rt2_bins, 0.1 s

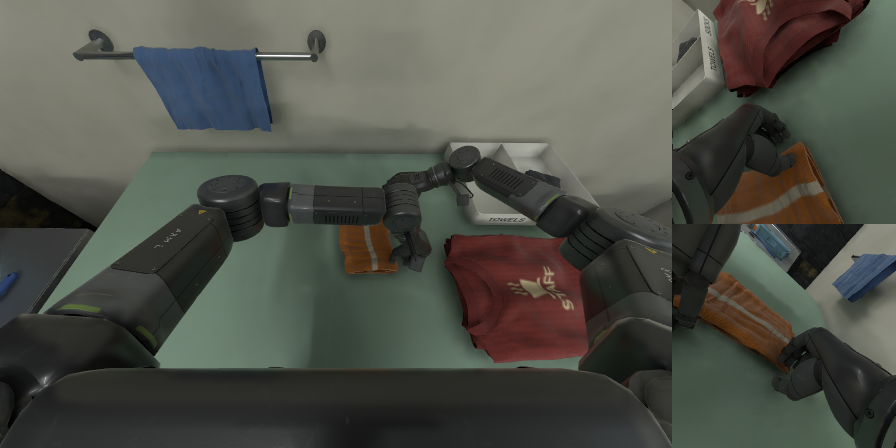R 512 -177 24, 2 27 -96, 4 96 27, 24, tips 15 27 125, 21 67 125, 4 66 125, -12 67 122, -28 69 109. L 328 -171 25, -2 27 -96, -9 96 27, 24, tips 15 -27 124, 21 -67 125, 4 -67 125, -13 -67 122, -28 -69 109. Base. Head 0 54. Camera 83 -3 575, 55 0 -84, 0 -100 0

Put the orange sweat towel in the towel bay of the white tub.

0 128 127 130 124 128 128 177 128 129 128 128 127 128 128 126 128 128 127 128 128 126 128 128 127 130 125 128 128 176 128 127 128 128 129 128 128 129 128 128 130 128 128 130 128 128 128 128 128 128
